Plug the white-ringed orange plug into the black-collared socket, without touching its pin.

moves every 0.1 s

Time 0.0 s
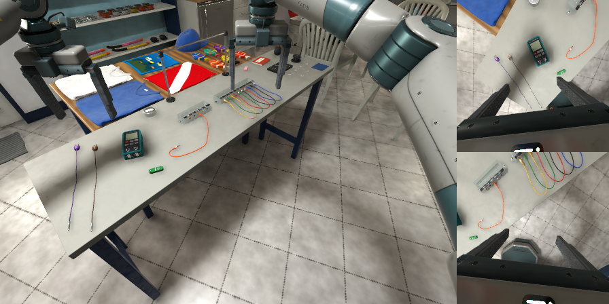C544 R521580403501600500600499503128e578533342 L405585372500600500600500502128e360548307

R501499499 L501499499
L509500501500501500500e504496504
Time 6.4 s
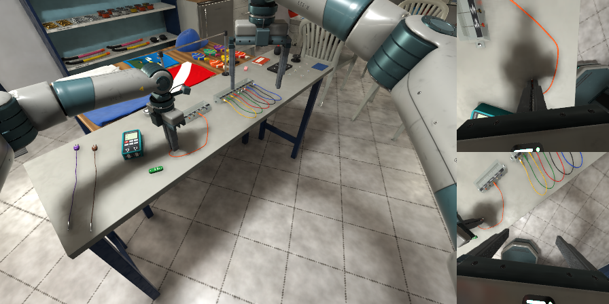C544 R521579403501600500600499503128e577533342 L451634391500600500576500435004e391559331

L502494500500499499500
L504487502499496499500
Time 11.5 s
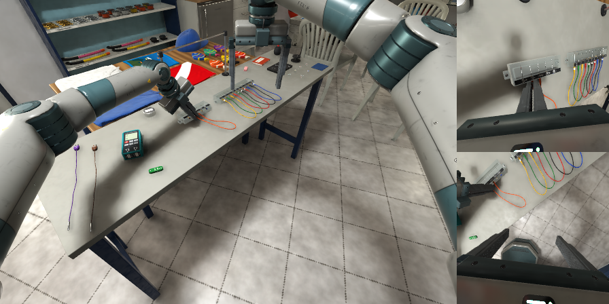C544 R521579403501600500600499503128e577533342 L467630435534588535560452563005e405567336

L503499497
hold
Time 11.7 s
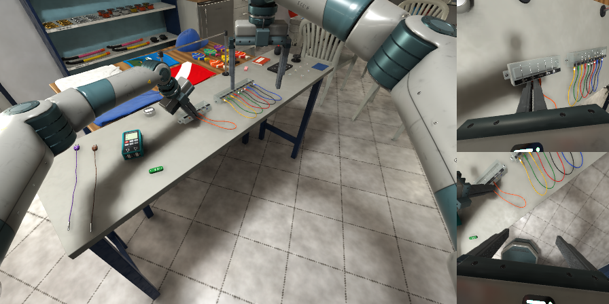C544 R521580403501600500600499503128e577533342 L468630435533587535560451563005e404567336

hold
hold
R501499498 L499499500
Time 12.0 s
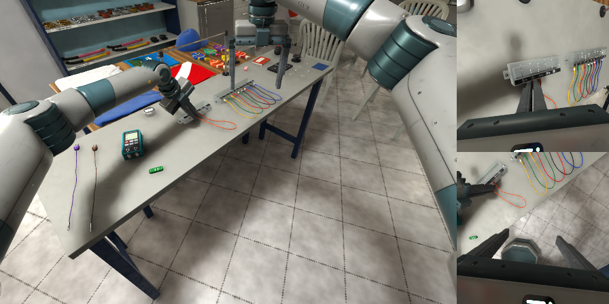C544 R521580403501600500600499503128e578533342 L468630435533587535560451563005e404567335

L495499503
L495499504
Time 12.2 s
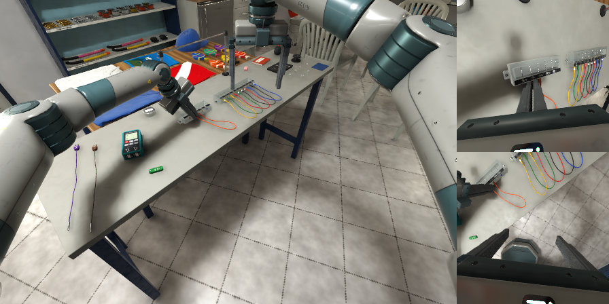C544 R521579403501600500600499503128e578533342 L468630435534587535560452563005e405567336

hold
L498499502
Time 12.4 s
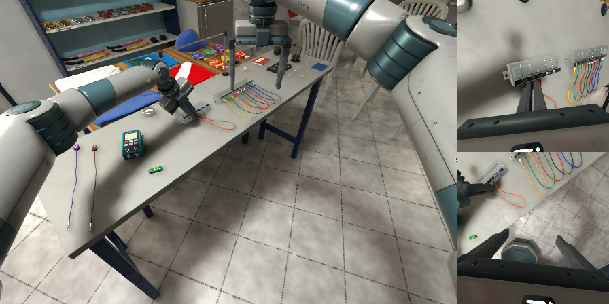C544 R521579403501600500600499503128e577533342 L467630435534588534561452563005e405567336

R499500500 L500499500501499500510
L500499500501499500509
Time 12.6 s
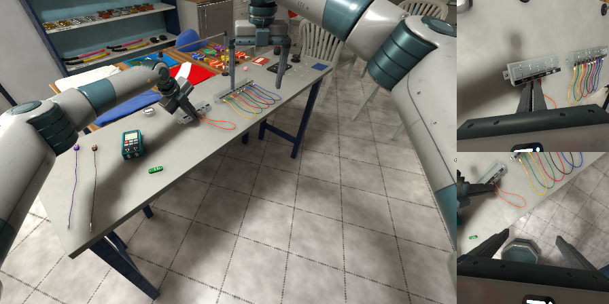C544 R521579403501600500600499503128e577533342 L467630435534588534560452563007e405567336

R500499499
hold
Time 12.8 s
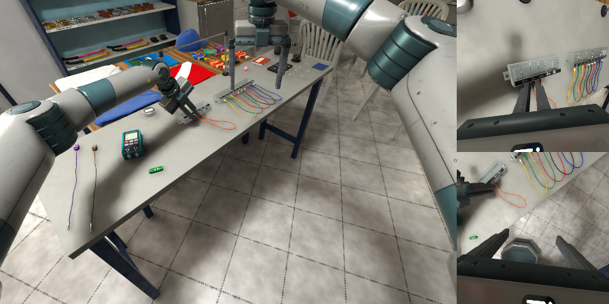C544 R521580403501600500600499503128e577533342 L467630435534588534560452564014e405567336

L500498498
R501499498 L499493496
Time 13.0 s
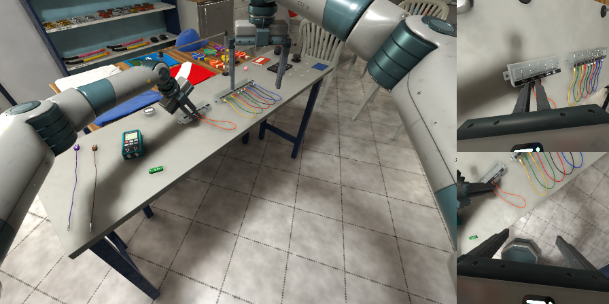C544 R521579403501600500600499503128e577533342 L467630435534587535560452564014e405567336

L497487493501500500503
R500499499 L496477488
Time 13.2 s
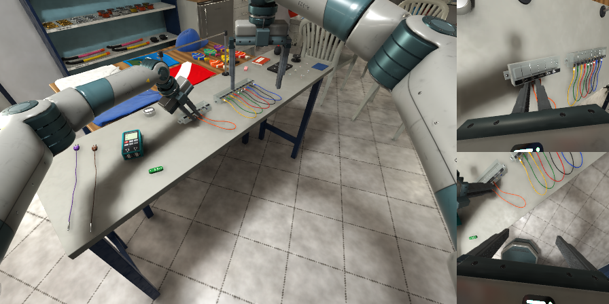C544 R521580403501600500600499503128e578533342 L467629434534587535560451563017e403566335

L496469483500500500527
L500462478
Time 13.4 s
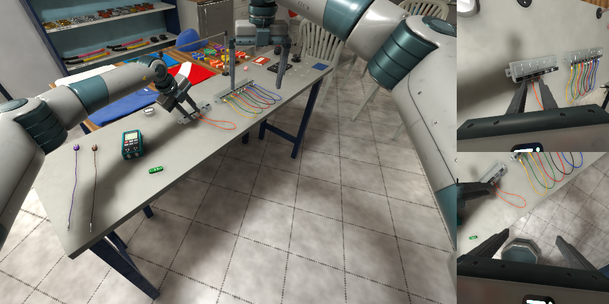C544 R521580403501600500600499503128e577533342 L466626433534587535560451563032e400564334

L504461475500501500507
L508467476
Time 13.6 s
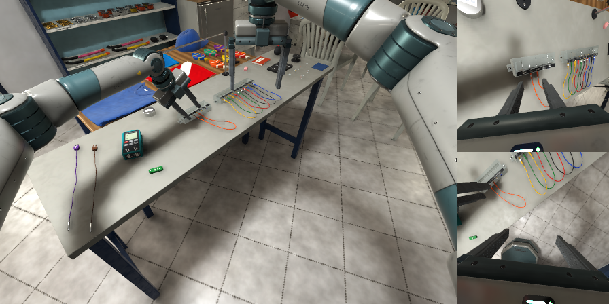C544 R521579403501600500600499503128e577533342 L466619429534587535560451563051e397561333

L509474480
L507484486
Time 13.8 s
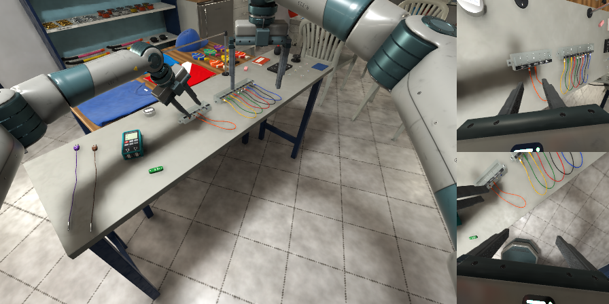C544 R521579403501600500600499503128e577533342 L468614425534587535560451563051e394558332

hold
hold
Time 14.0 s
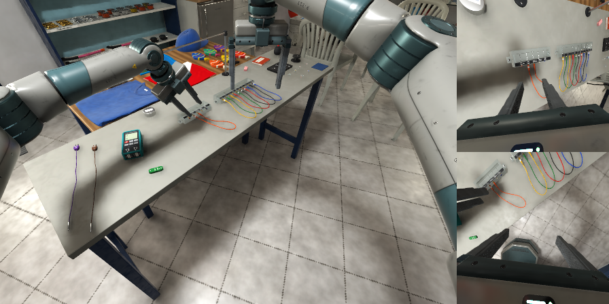C544 R521579403501600500600499503128e577533342 L468612424534587535560451563051e394557332

hold
hold
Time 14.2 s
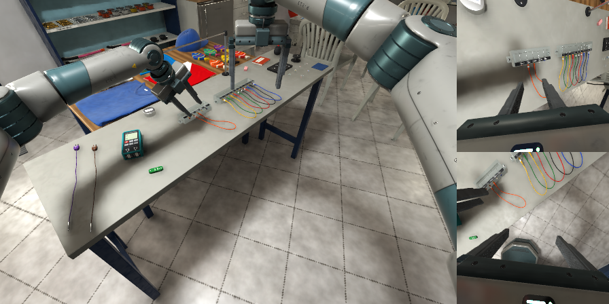C544 R521580403501600500600499503128e577533342 L468612424534587535560451563051e394557332

hold
hold
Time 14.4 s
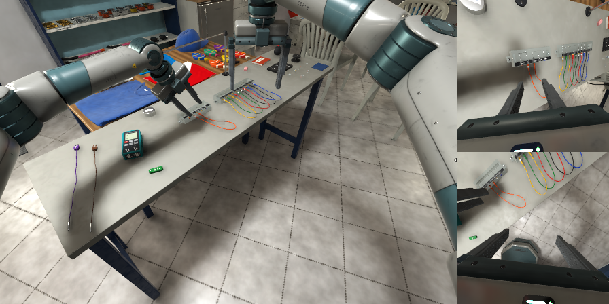C544 R521580403501600500600499503128e577533342 L468612424534587535560451563051e394557332

hold
hold
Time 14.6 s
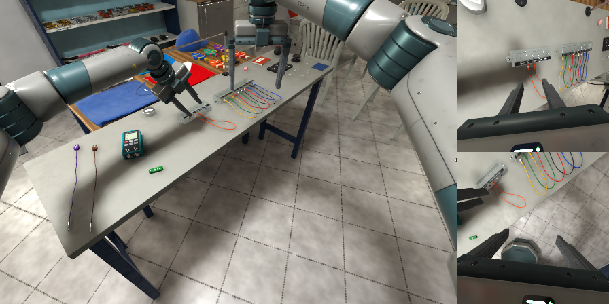C544 R521579403501600500600499503128e577533342 L469612424534587535561451563051e394557332

hold
hold
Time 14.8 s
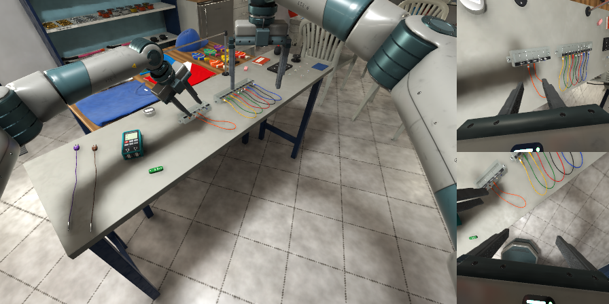C544 R521579403501600500600499503128e577533342 L469612424534587535561451563051e394557332

done
